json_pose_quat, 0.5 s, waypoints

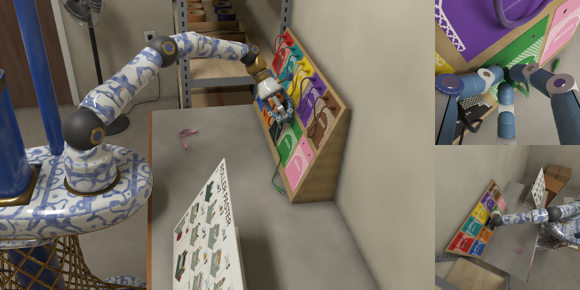R 715 217 182, 44 -53 -73, -87 -45 -21, 9, tips 0 -13 147, 12 4 147, -11 4 146. Base. Camera 326 -1026 963, 10 81 -57, 99 -12 -1
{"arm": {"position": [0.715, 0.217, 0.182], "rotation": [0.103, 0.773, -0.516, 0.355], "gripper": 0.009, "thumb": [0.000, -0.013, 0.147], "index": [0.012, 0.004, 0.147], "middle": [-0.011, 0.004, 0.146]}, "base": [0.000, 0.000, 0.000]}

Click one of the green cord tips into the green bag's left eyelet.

{"arm": {"position": [0.720, 0.217, 0.178], "rotation": [0.103, 0.773, -0.515, 0.355], "gripper": 0.000, "thumb": [0.000, -0.014, 0.146], "index": [0.003, 0.003, 0.143], "middle": [-0.001, 0.002, 0.142]}}
